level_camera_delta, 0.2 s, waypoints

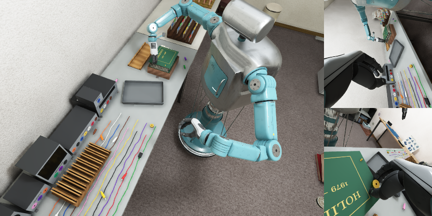R -4 982 1082, 0 100 0, 7 0 -100, 27, tips 15 26 124, 23 68 125, 7 68 125. L 139 809 415, -67 73 12, 5 21 -98, 15, tips 15 -32 125, 24 -62 125, 6 -62 126. Base. Camera 1110, 4 83 55, 100 -5 0

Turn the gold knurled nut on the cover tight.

R500499499500446500500t500499500i500500500m500500500 L500500500t500500501i500500500m500500500 B500500500
